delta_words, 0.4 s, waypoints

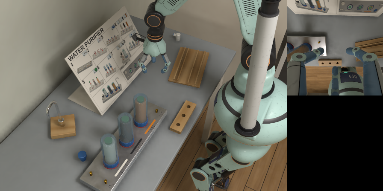R 39 997 1043, -1 100 -2, 86 2 50, 66, tips 0 -41 147, 36 20 147, -35 21 147. Base. Camera 1189, 0 75 66, 100 0 0

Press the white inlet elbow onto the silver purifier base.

R right 46 down 34 away 140 cw 1 open 1t500499500i500500500m500500500 B500500500
